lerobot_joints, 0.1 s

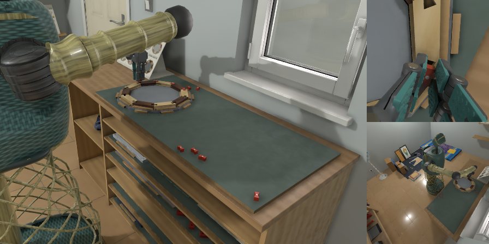R joints 102 -4 73 87 -76 -73 -99, 638 307 77, 0 0 -100, -11 99 0, 14. Torso joints 612. Base. Camera -25 -1106 625, 50 73 -46, 84 -54 5
{"j1.pos": 102.2, "j2.pos": -3.7, "j3.pos": 72.9, "j4.pos": 87.1, "j5.pos": -76.4, "j6.pos": -73.2, "j7.pos": -99.3, "grip.pos": 12, "t1.pos": 612.0, "forward.pos": 0.0, "left.pos": 0.0, "turn_left.pos": 0.0}

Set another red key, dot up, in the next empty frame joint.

{"j1.pos": 102.2, "j2.pos": -3.8, "j3.pos": 72.8, "j4.pos": 87.3, "j5.pos": -76.4, "j6.pos": -72.9, "j7.pos": -98.5, "grip.pos": 0, "t1.pos": 612.0, "forward.pos": 0.0, "left.pos": 0.0, "turn_left.pos": 0.0}
